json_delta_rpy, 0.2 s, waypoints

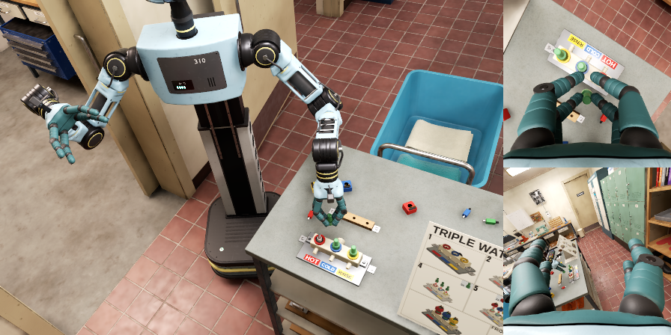R 474 -214 1408, 65 75 -7, 69 -63 -35, 112, tips 19 -66 131, 19 66 131, -19 66 131, -19 -66 131. L 504 392 1020, 41 1 -91, 1 -100 -1, 7, tips 19 12 131, 19 -11 131, -19 -13 131, -19 13 131. Base. Camera 1210 337 2080, -65 -13 -75, -3 99 -15

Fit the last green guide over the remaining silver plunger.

{"right": {"position": {"x": -0.1, "y": -0.1, "z": 0.0}, "rotation": {"roll": 0.0, "pitch": -0.1, "yaw": 0.1}}, "left": {"position": {"x": 26.5, "y": -32.9, "z": -8.2}, "rotation": {"roll": -0.2, "pitch": -0.5, "yaw": -4.7}, "grip": 0.07, "thumb": {"thumb_x": 0.0, "thumb_y": 0.4, "thumb_z": 0.0}, "index": {"index_x": 0.0, "index_y": -0.4, "index_z": -0.2}, "middle": {"middle_x": 0.0, "middle_y": 4.1, "middle_z": -1.6}, "ring": {"ring_x": 0.0, "ring_y": -4.0, "ring_z": -1.5}}}
